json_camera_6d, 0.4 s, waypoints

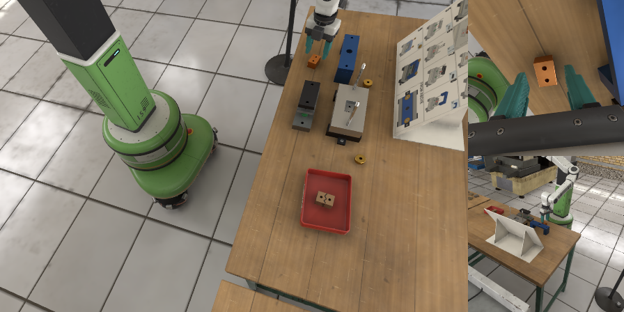R 289 -363 959, 8 48 87, 83 45 -33, 52. Base. Camera 1561, -8 -48 -87
{"arm": {"position": [0.289, -0.363, 0.959], "rotation": [0.550, -0.752, 0.363, 0.831, 0.449, -0.328], "gripper": 0.052}, "base": [0.000, 0.000, 0.000]}

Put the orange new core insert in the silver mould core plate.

{"arm": {"position": [0.287, -0.348, 0.979], "rotation": [0.550, -0.752, 0.363, 0.831, 0.449, -0.329], "gripper": 0.052}, "base": [0.000, 0.000, 0.000]}
